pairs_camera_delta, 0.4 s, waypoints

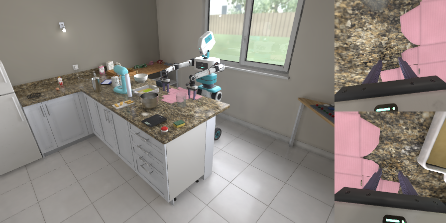R -16 -278 2668, 6 90 43, -73 -25 63, 60. L 298 -161 2404, 4 89 46, -74 -29 61, 60. Base. Camera 975, -5 -89 -45

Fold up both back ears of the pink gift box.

R: position x=+4 y=+13 z=+4 rotation rx=-0.1 ry=+0.0 rz=+0.1 | L: position x=-3 y=+9 z=+8 rotation rx=-0.1 ry=+0.1 rz=+0.0 | base forward=+0 left=+0 turn_left=+0.0
